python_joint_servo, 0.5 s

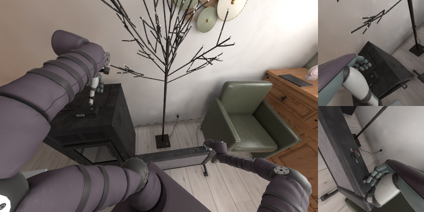R joints 16 80 13 88 -148 15 54, 655 -58 498, 20 -31 -93, 42 88 -21, 26, tips 15 22 140, 21 63 141, 4 63 141, -13 63 136, -27 66 121. L joints 30 -37 -2 115 -37 67 9, 183 559 1140, -32 5 -95, -69 -70 20, 114, tips 15 24 137, 21 -109 141, 4 -109 140, -13 -110 136, -28 -111 118. Torso joints 428. Camera 48 61 1479, 56 43 -71, 61 -79 0
right.servo_j([0.282, 1.401, 0.234, 1.536, -2.583, 0.259, 0.941])
right.gripper.move(0.026)
right.move_thumb(0.015, 0.022, 0.140)
right.move_index(0.021, 0.063, 0.141)
right.move_middle(0.004, 0.063, 0.141)
right.move_ring(-0.013, 0.063, 0.136)
right.move_little(-0.027, 0.066, 0.121)
left.servo_j([0.527, -0.640, -0.035, 2.012, -0.641, 1.167, 0.155])
left.gripper.move(0.114)
left.move_thumb(0.015, 0.024, 0.137)
left.move_index(0.021, -0.109, 0.141)
left.move_middle(0.004, -0.109, 0.140)
left.move_ring(-0.013, -0.110, 0.136)
left.move_little(-0.028, -0.111, 0.118)
torso.move(0.428)

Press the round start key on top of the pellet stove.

right.servo_j([0.156, 1.130, 0.165, 1.738, -2.459, 0.202, 0.988])
right.gripper.move(0.060)
right.move_thumb(0.015, 0.004, 0.139)
right.move_index(0.021, 0.080, 0.141)
right.move_middle(0.004, 0.080, 0.141)
right.move_ring(-0.013, 0.081, 0.136)
right.move_little(-0.027, 0.082, 0.121)
left.servo_j([0.656, -0.517, -0.263, 2.094, -0.792, 0.885, 0.193])
